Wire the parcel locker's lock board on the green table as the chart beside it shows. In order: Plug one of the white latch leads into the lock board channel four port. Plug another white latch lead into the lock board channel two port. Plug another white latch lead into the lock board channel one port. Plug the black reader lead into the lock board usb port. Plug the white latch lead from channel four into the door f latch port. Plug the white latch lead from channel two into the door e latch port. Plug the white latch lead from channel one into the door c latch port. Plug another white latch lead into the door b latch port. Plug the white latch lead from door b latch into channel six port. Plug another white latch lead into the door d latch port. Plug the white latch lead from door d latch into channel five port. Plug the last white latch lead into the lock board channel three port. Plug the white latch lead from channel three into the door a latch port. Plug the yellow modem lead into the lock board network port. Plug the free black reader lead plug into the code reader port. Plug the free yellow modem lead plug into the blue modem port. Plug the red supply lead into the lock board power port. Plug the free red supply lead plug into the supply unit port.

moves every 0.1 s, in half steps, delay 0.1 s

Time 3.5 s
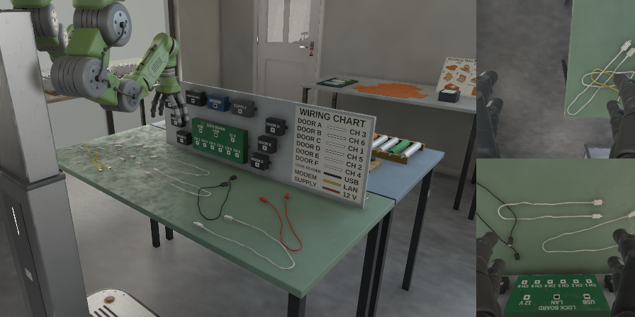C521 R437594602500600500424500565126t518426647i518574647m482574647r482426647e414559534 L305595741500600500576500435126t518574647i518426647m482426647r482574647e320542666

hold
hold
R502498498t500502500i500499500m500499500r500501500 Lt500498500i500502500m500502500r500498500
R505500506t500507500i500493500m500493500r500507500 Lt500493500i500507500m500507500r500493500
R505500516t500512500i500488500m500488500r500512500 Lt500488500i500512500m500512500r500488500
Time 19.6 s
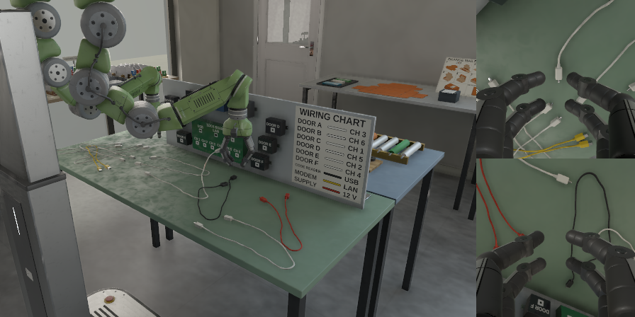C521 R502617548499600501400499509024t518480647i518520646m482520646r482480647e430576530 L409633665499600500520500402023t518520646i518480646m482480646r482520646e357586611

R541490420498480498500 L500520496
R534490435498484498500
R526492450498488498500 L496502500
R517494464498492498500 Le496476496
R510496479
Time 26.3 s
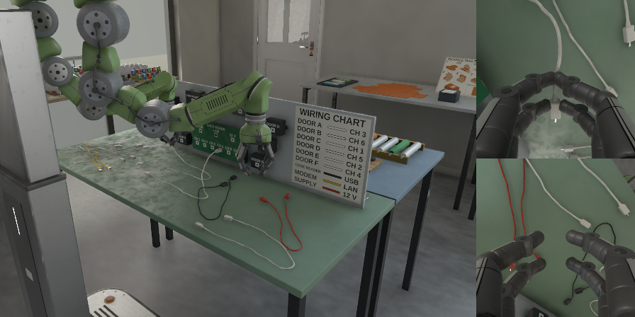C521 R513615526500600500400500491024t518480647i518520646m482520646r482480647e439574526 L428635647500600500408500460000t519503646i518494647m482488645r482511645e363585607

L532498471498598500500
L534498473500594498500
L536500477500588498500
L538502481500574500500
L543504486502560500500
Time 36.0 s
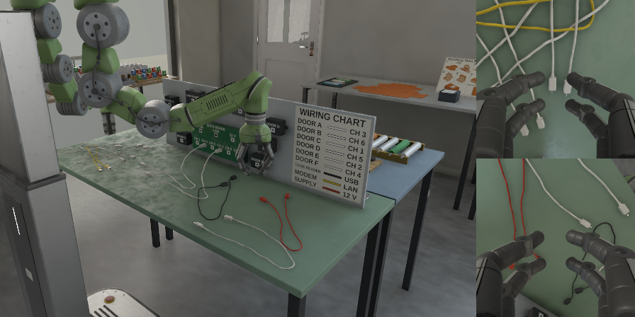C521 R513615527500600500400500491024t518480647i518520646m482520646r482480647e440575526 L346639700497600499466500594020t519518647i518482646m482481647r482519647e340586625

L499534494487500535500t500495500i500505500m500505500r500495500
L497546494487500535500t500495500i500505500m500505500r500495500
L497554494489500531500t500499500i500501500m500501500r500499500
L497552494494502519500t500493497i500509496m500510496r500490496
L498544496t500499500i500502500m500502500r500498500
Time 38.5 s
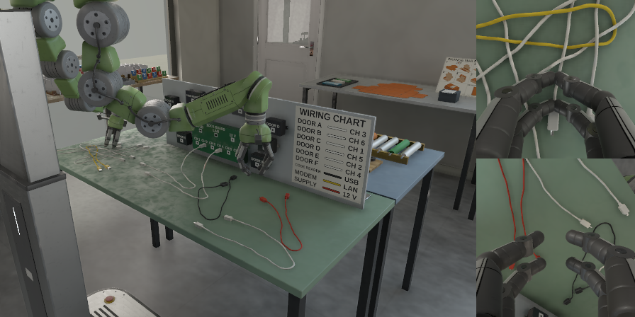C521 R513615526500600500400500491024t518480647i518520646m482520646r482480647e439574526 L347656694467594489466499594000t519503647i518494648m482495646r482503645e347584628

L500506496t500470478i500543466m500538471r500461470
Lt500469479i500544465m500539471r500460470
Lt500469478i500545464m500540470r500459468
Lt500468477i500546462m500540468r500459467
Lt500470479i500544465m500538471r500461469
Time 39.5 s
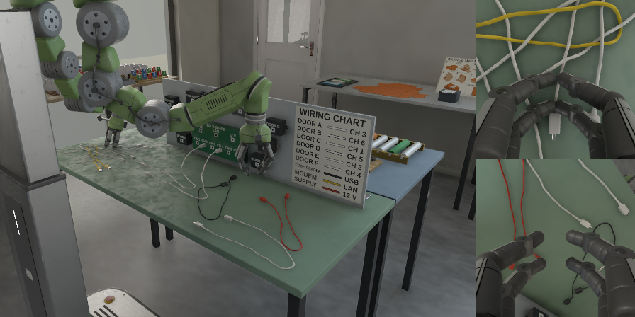C521 R513615527500600500400500491024t518480647i518520646m482520646r482480647e439574526 L347656694468594489466500594013t519516646i518486646m482488645r482512645e347584628

Lr500512502
Lm500493502r500510502
L498500498m500494502
L498496498m500494501
L498492498m500495501
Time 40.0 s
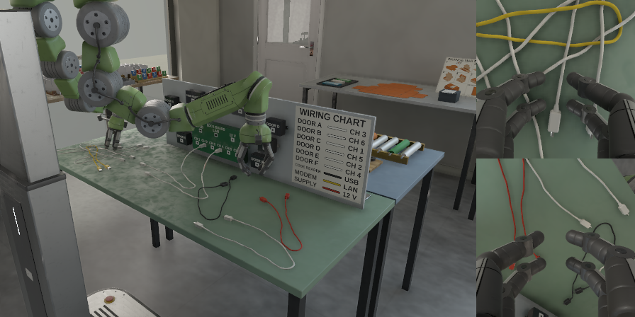C521 R513615526500600500400500491024t518480647i518520646m482520646r482480647e439574526 L347656694468594489466500594023t519520647i518480647m482480647r482523647e347584628

L498482498500500498500m500498500r500501500
L498474498503500492500m500502500r500496500
L500472498506500481500m500503500
L502474500509502471500r500495500
L504476502513502465500
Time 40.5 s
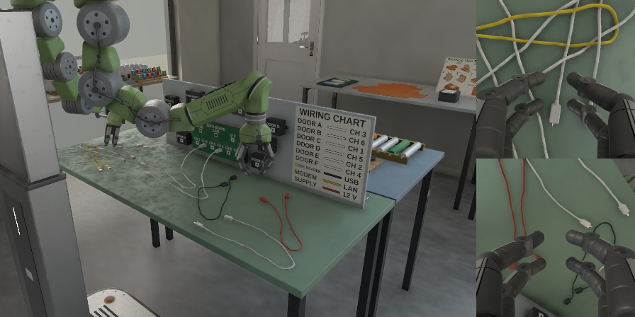C521 R513615527500600500400500491024t518480647i518520646m482520646r482480647e439574526 L348651694479597492466500594023t519520647i518480647m482479647r482522647e344586623

L504482502511500465500
L504488502509500471500
L502492502506500481500
hold
hold
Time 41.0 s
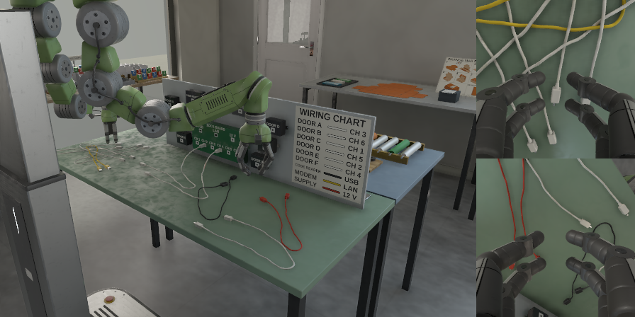C521 R513615527500600500400500491024t518480647i518520646m482520646r482480647e439574526 L350648694500600500467500594023t519520647i518480647m482480647r482520647e340588618

hold
L500504500500508500500
L500512502500516498500
L500522502500518498500
L498530502502514500500
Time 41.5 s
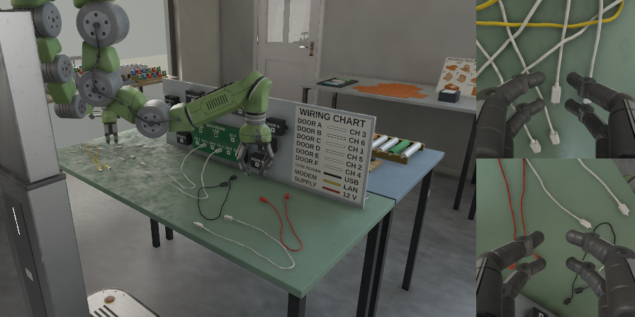C521 R513615527500600500400500491024t518480647i518520646m482520646r482480647e439574526 L350650695500600499475501597023t519520647i518480647m482480647r482520647e340588619

L498536500
L500534500
L500528498
L500518498
L498508500
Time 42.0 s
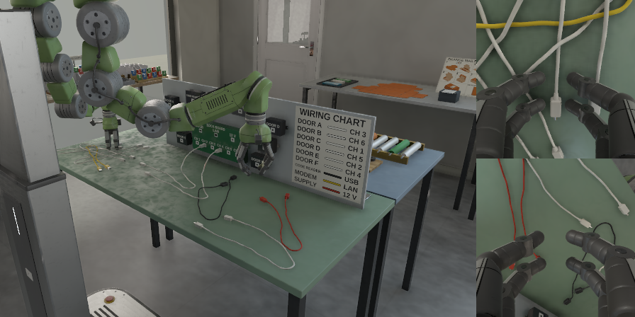C521 R513615527500600500400500491024t518480647i518520646m482520646r482480647e439574526 L350658695500600500478500598023t519520647i518480647m482480647r482520647e340588619

Lr500501500
Lm500501500
hold
Lt500497500i500503500m500504500r500497500
Lt500495500i500505500m500505500r500495500
L498502498t500495500m500505500
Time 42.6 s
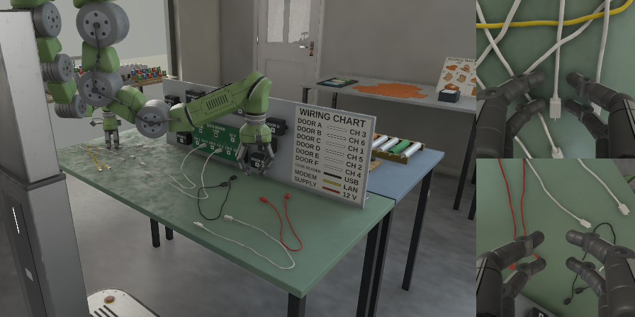C521 R513615526500600500400500491024t518480647i518520646m482520646r482480647e439574526 L350658695500600500478500598019t519517647i518482647m482481647r482518647e340588619

Lt500495500i500505500m500505500r500495500
Lt500495500i500505500m500505500r500495500
Lt500495500i500505500m500505500r500495500
Lt500495500i500505500m500502500r500498500
Lt500495500i500505500m500500499r500500499
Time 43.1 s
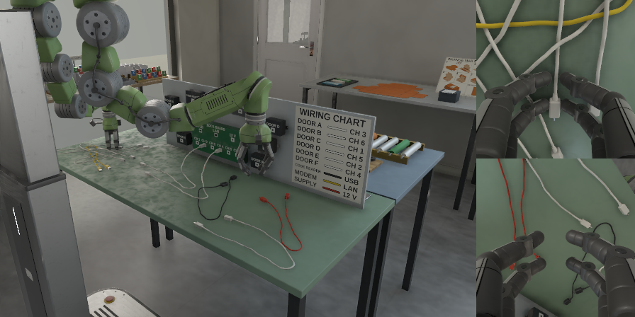C521 R513615527500600500400500491024t518480647i518520646m482520646r482480647e439574526 L350658695500600500478500598005t519510647i518489647m482486647r482513647e340588619

Lt500495500i500505500m500500499r500500499
Lt500495500i500505500
Lt500495500i500505500
Lt500494499i500506499
Lt500494499i500507499
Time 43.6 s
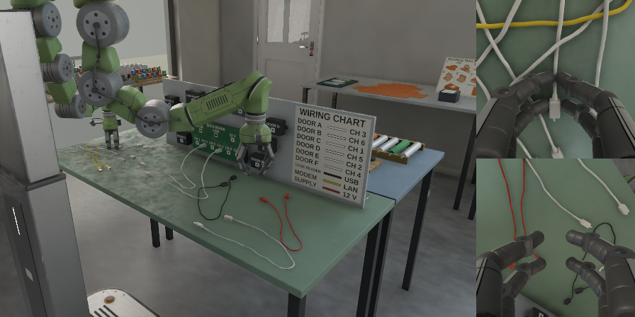C521 R513615526500600500400500491024t518480647i518520646m482520646r482480647e439574526 L350658695500600500478500597000t519506648i518491648m482485646r482514646e340588619

Lt500491496i500512495m500508497r500491497
Lt500478487i500530482m500527486r500473486
Lt500467477i500544466m500542473r500458472
L498502498500500498500t500465474i500548460m500545468r500456467
L498492500i500545462
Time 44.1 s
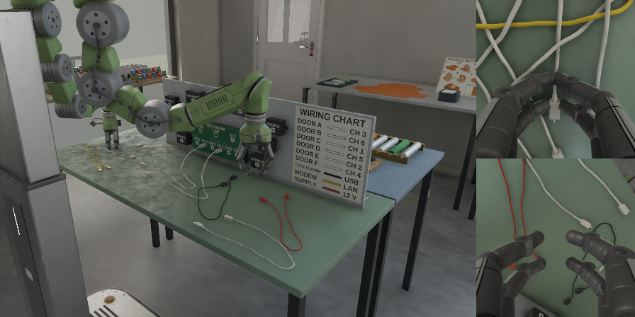C521 R513615527500600500400500491024t518480647i518520646m482520646r482480647e439574526 L350658695500600500478500598000t519502646i518494646m482488645r482511645e340588619

L498480500
L500460500m500543469
L504442496
L517428486500498500500
L534420477498496500500
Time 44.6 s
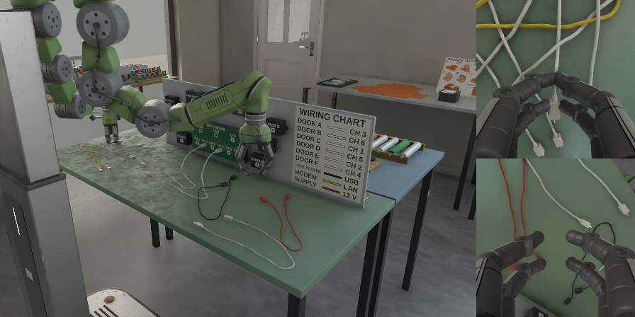C521 R513615527500600500400500491024t518480647i518520646m482520646r482480647e439574526 L351647694500600501477500597000t519503646i518494646m482488645r482511645e340588618

L557432463498492500500
L574450455498486500500
L586472446498482500500
L591484444498480500500
L593494442498478498500
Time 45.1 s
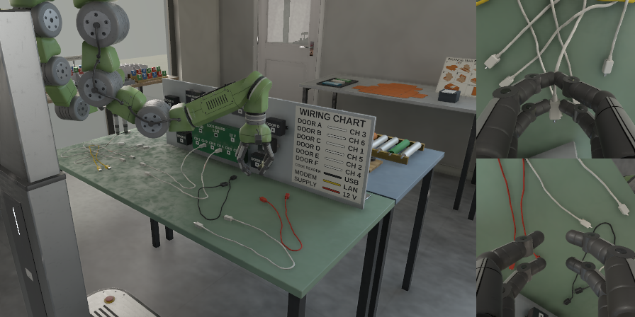C521 R513615527500600500400500491024t518480647i518520646m482520646r482480647e439574526 L370636683500600500466500594000t519503646i518494647m482488645r482511645e344589612

L593498442498476498500
L593500440500474498500
L593498442500474498500
L591498442498474498500
L591498444498474498500
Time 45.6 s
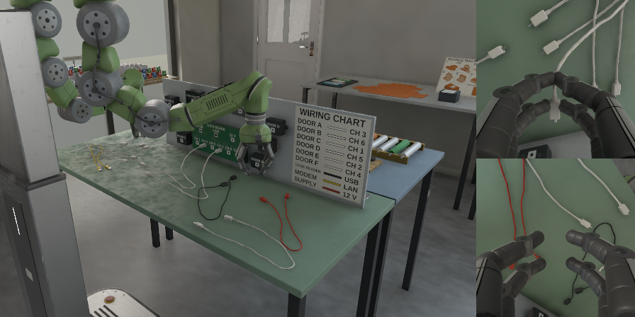C521 R513615527500600500400500491024t518480647i518520646m482520646r482480647e439574526 L394635668500600500445500584000t519503646i518494647m482488645r482511645e349588607

L591498444500476498500
L591498444500476498500
L593496444500476498500
L594498446500478498500
Re502498500 L594500449500484498500e549494506
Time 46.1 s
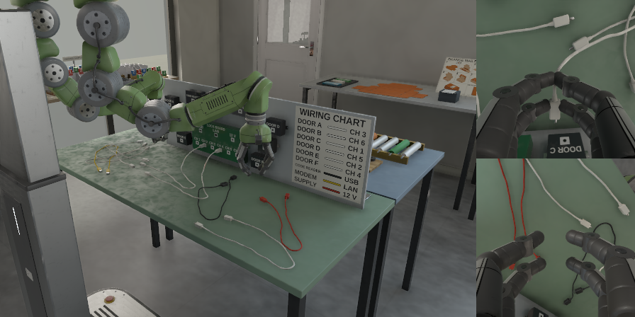C521 R513615527500600500400500491024t518480647i518520646m482520646r482480647e439574526 L418635654500600501429499571000t519503646i518494647m482488645r482511645e358586607

L592506456500488496500
L588516476500492496500
L582524499500494498500
L562528521500498498500r500457468
L543526534
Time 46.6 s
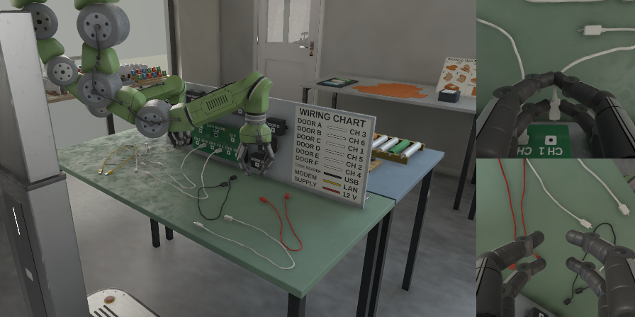C521 R513615526500600500400500491024t518480647i518520646m482520646r482480647e439574526 L439639648500600501424500565000t519503646i518494646m482488645r482511645e370583610

L525516536502500496500
L514506527
L505500514
hold
hold
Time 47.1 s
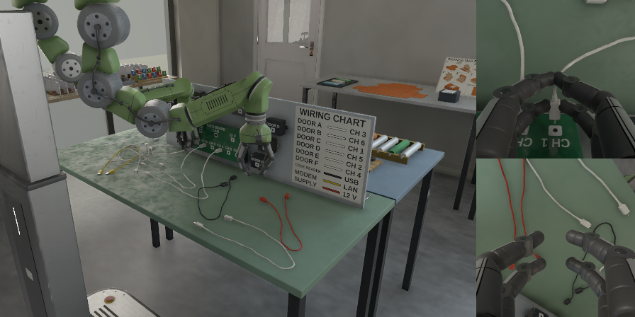C521 R513615527500600500400500491024t518480647i518520646m482520646r482480647e439574526 L445642655501600501424500565000t519503646i518494646m482488645r482511645e377578614

hold
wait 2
L496498500
L494498501
hold
hold
